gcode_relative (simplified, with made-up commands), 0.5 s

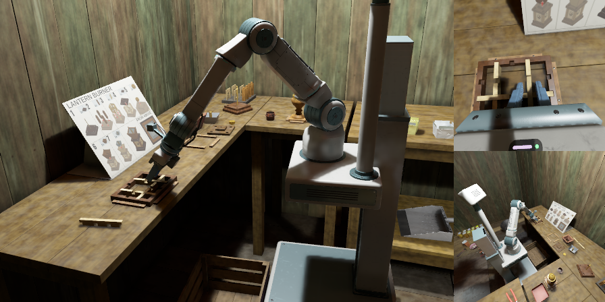R 601 285 41, 57 -5 -82, -10 -100 0, 26. Base. Camera 38 1432 637, 24 -89 -38, -97 -24 -4

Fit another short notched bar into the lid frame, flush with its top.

G91 G1 X-14.6 Y1.9 Z2.3 A0.4 B4.9 C-0.1 S26.0
